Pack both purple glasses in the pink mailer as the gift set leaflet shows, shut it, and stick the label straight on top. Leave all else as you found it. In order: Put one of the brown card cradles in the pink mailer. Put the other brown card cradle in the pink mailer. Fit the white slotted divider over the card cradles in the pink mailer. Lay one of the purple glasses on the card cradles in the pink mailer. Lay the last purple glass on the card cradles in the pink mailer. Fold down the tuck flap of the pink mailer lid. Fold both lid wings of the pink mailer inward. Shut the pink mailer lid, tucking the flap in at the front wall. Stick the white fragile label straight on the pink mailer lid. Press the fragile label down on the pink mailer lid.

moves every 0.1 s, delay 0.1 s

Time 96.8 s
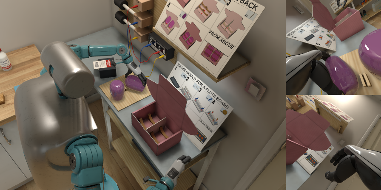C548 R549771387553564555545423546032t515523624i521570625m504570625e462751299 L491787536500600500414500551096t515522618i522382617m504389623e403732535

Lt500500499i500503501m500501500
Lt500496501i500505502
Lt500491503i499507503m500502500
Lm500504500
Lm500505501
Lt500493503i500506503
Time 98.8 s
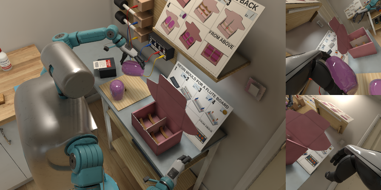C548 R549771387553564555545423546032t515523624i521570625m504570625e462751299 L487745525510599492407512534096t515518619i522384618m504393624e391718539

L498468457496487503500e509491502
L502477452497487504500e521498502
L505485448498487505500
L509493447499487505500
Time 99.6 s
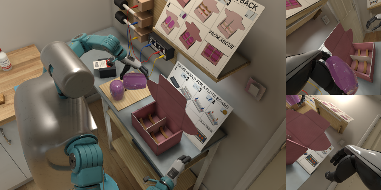C548 R549771387553564555545423546032t515523624i521570625m504570625e462751299 L492733484503600492400502497096t515518619i522385618m504393624e418717537

L524510451502486502500e565497467
L527511453502486501500e558485465
L529512455503486501500e552474464
L532513458503485501500e547470460
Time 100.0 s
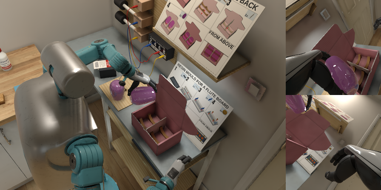C548 R549771387553564555545423546032t515523624i521570625m504570625e462751299 L502738463501600496403500476096t515518619i522385618m504393624e445715524

L535514461502485500500e541474456
L538513463501485500500e535474453
L539515466500485500500e530480451
L535522473500486499500e523497456
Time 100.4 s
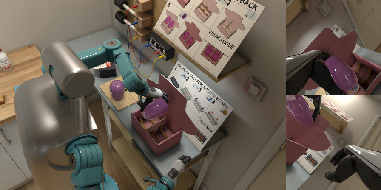C548 R549771387553564555545423546032t515523624i521570625m504570625e462751299 L518744447500600500411500455096t515518619i522385618m504393624e464703506

L528531480500489499500t500496501i499506502e516513464
L516533489e508517480
L505528497499498500500i499505502m499506501
L500516501
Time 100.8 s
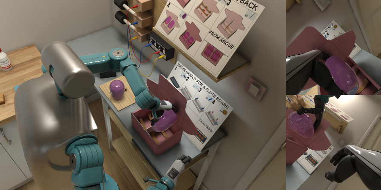C548 R549771387553564555545423546032t515523624i521570625m504570625e462751299 L527756440500600501417501444096t516519619i522385618m504393624e471705490

hold
hold
Lt498495501i500505502m501504501
hold
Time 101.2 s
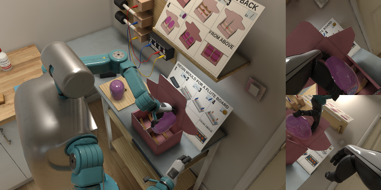C548 R549771387553564555545423546032t515523624i521570625m504570625e462751299 L527759440500600500417500444096t516519619i521385618m503394624e471708490

L500500500
hold
hold
hold
L499511500500504500500
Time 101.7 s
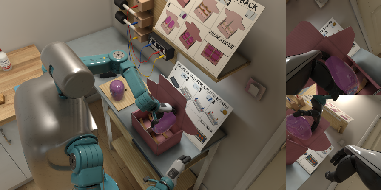C548 R549771387553564555545423546032t515523624i521570625m504570625e462751299 L527759440500600500417500444096t515519619i521385618m504393624e471708490

L499524500500508500500
L499531501500506500500
L500532500500503500500
L500533499
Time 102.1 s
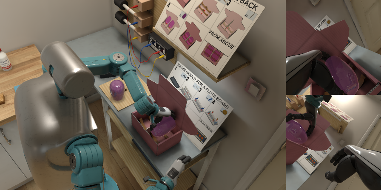C548 R549771387553564555545423546032t515523624i521570625m504570625e462751299 L527769440500600500413500450096t515519619i521385618m504393624e470713492

L500532499e499514496
L500527500
L500522500
L499518500
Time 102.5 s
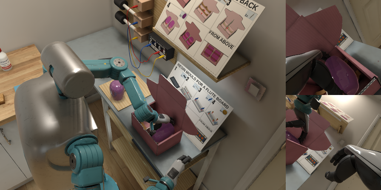C548 R549771387553564555545423546032t515523624i521570625m504570625e462751299 L527782440500600500413500451096t515519619i521385618m504393624e469719490

L499514500t499497501i500503501m500504501
L500508501t500499500i500501500m500501500
L500502500t500501500i500499500m500499500
Lt500501499i500499499
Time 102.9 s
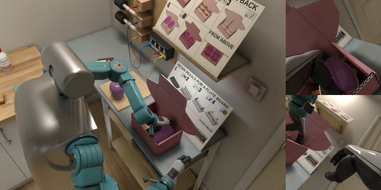C548 R549771387553564555545423546032t515523624i521570625m504570625e462751299 L527787440500600500413500451096t515520619i522385618m504393624e469723490

hold
hold
L500491500
L500479500t500499501i500500501m500501500
L500469500e503482504
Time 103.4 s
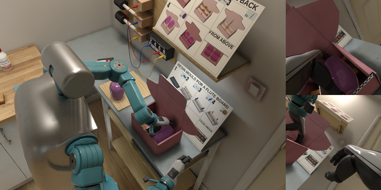C548 R549771387553564555545423546032t515523624i521570625m504570625e462751299 L527787440500600500413500450096t515520618i522384617m504391624e469722490

L499465501t500498502m500497499e503478504
L493463506503500501500t500497502i500505503m500496498
L485463512505500502500t500499500i500502501m500497499
L474470521508500504500t500496501i500504501m500501499
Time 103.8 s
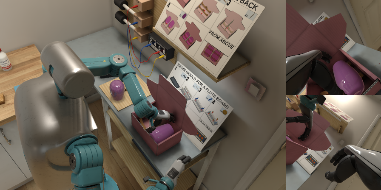C548 R549771387553564555545423546032t515523624i521570625m504570625e462751299 L526771441500600502413501451096t515519619i522384618m504390623e470714492

L467479528511500506500t500499500i500502501m500499500
L463488532514501508500m500501500e493481518
L461493533515502509500t500497501i500502501m500501500e493473515
L461498534515502510500t500492503i499505502m500503501e492468514
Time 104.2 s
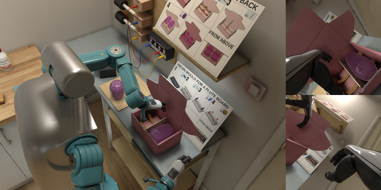C548 R549771387553564555545423546032t515523624i521570625m504570625e462751299 L513761452493598516413502452096t515516620i522388620m504389623e467706500

L461502534515501510500m500503501e492469511
L462506534515501511500t500494502e493471507
L463508535515501511500t500507498i500498500m500497499e494479505
L464510537514501510500e493481506
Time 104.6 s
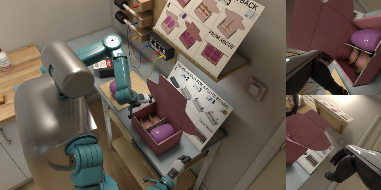C548 R549771387553564555545423546032t515523624i521570625m504570625e462751299 L496761467481591537411500454096t515509623i521392622m504392624e464694505

L465512538513500509500e494487504
L467513539513500508500e495486502
L470514540513500507500e496491502
L474516540513501505500
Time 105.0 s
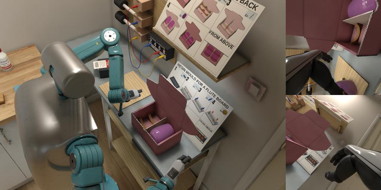C548 R549771387553564555545423546032t515523624i521570625m504570625e462751299 L480766484471579554411498455096t515517620i521390622m504389622e461687507

L477518538512503504500
L483516531509504503500
L489512522507503502500
L494507511504502501500
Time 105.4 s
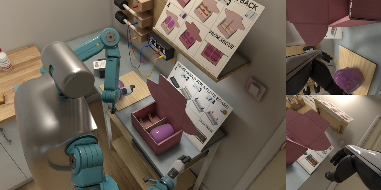C548 R549771387553564555545423546032t515523624i521570625m504570625e462751299 L471772499468568566410499457096t515518620i521390622m504389622e459689510

hold
hold
hold
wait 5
L498506506t500498501i500501501
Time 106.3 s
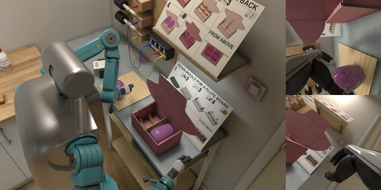C548 R549771387553564555545423546032t515523624i521570625m504570625e462751299 L469774503469564570409500460096t515518620i521390622m504389622e459691511

L495512512t500494502i500504501m500501500
L494514514t500499501i500501501m500501501
L494513513
L495511512t500502499i500498499
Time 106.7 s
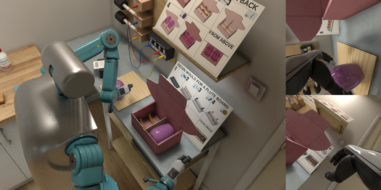C548 R549771387553564555545423546032t515523624i521570625m504570625e462751299 L468778507469564570409500459096t515514622i521392623m504389622e458693513

L495510511e493509509
L495510510e490512513
L496509510e488513514
L498505506e492508509
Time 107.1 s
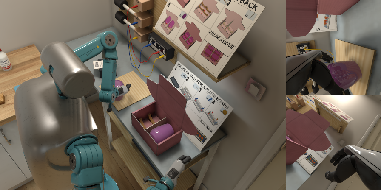C548 R549771387553564555545423546032t515523624i521570625m504570625e462751299 L465782512469564570409500460096t515516621i521390622m504390623e455697517

L499502502
hold
Lt500499501i500502501m500503501
Lt500496502i500504502m500505502
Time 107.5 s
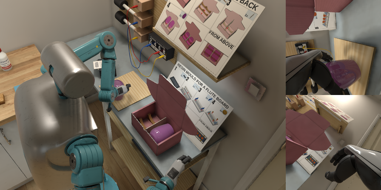C548 R549771387553564555545423546032t515523624i521570625m504570625e462751299 L465784513469564570409500460096t515516621i521390622m504390623e453699519

hold
Lt500496502i500504502m500504501
Lt500497501m500504500
Lt500497501i500503501m500505500
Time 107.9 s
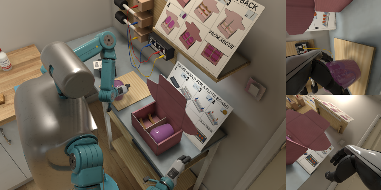C548 R549771387553564555545423546032t515523624i521570625m504570625e462751299 L465784513469564570409500460096t515513623i521394624m504395625e453699519

Lt500497501m500505500
Lt500496501m500506500
Lt500492501i500506501m500506500
Li500507500m500506500
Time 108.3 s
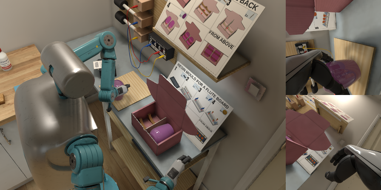C548 R549771387553564555545423546032t515523624i521570625m504570625e462751299 L465784513469564570409500460096t515510624i521397625m504400625e453699519

Lt500495500m500500501
Lt500501500i501505500m500499500
Li501506500
Lt500497501i500503501m500501500
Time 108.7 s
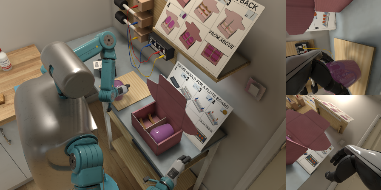C548 R549771387553564555545423546032t515523624i521570625m504570625e462751299 L465784513469564570408500460085t515503624i521404625m504402625e453699519

Lt500490501i500506501m500503500
Lt500483501i499509501m500505500
Lt500482501i500512501m500505500
Lm500505500
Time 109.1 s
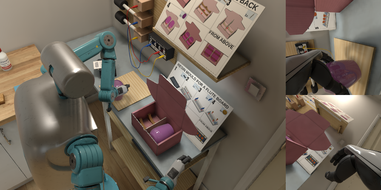C548 R549771387553564555545423546032t515523624i521570625m504570625e462751299 L465784513469564570409500460083t516503625i521406625m504403625e453699519

Li500512501
Lm500505500
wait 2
L502489501498498499500
L505478501495496497500
L509475502492493494500
L512477503489491492500
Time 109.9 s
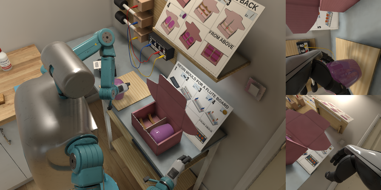C548 R549771387553564555545423546032t515523624i521570625m504570625e462751299 L466780514469567567410501457081t516502625i522406626m504404625e450695521

L513479505488491490500
L512480505487491489500e464494522
L511482506487492489500e461504522
L510484507488493489500e462507520
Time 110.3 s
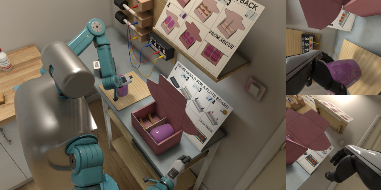C548 R549771387553564555545423546032t515523624i521570625m504570625e462751299 L471771514471582550417504445081t516502625i522406626m504404625e437689529

L511487508488493489500
L511491508487494489500e466508514
L511492509487495488500e464513513
L510495510487495488500e467512510
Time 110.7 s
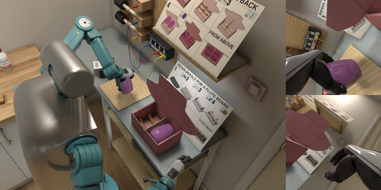C548 R549771387553564555545423546032t515523624i521570625m504570625e462751299 L476766517481593531424506436081t516502625i522406626m504404625e422691536

L510498511486495488500e471507506
L511501511486495488500
L511504513487495488500
L511506513487496488500
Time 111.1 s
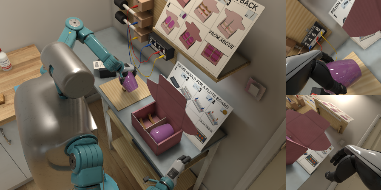C548 R549771387553564555545423546032t515523624i521570625m504570625e462751299 L481766521496599510430505429081t515502625i522406626m504404625e409695540

L511509514487496488500
L511512515487495488500
L510514516487495487500
L508515517487495487500
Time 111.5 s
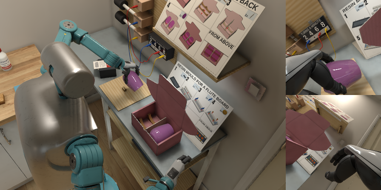C548 R549771387553564555545423546032t515523624i521570625m504570625e462751299 L487770526514599491435502424081t515502625i522406626m504404625e400700541

L506517517487494487500
L504519518488494486500
L500519519490494485500
L496518519491493486500
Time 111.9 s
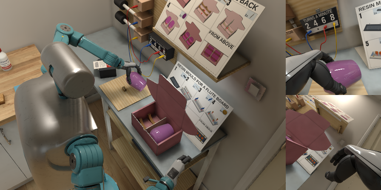C548 R549771387553564555545423546032t515523624i521570625m504570625e462751299 L490777533533591475442499419081t515501625i522406626m504404625e394705541

L494518515493494488500
L493518511496496491500
L495515506498498495500t502484501i498511501
L498512502t502488501i499509500m501504500
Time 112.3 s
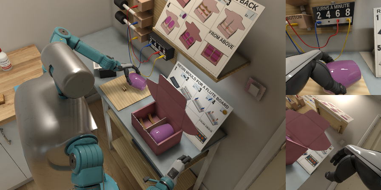C548 R549771387553564555545423546032t515523624i521570625m504570625e462751299 L489784539551581469448500415081t514501625i522407626m504404625e389710540

Lt501496500i500503500m500501500
L500502499t499500500i501500500m500499500
Lt499501500i500498500m500498500
Lt499501500i500498500m500498500
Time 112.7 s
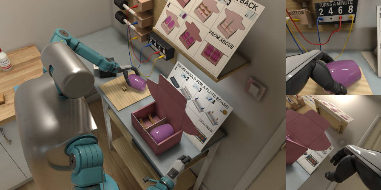C548 R549771387553564555545423546032t515523624i521570625m504570625e462751299 L488787540552580469449501414083t515503624i522406625m504404625e389712540

Lt499502500i500498500m500497500
Lt500505500i500494500m500494500
Lt500511497i500487497m500488498
Li500488497m500491499
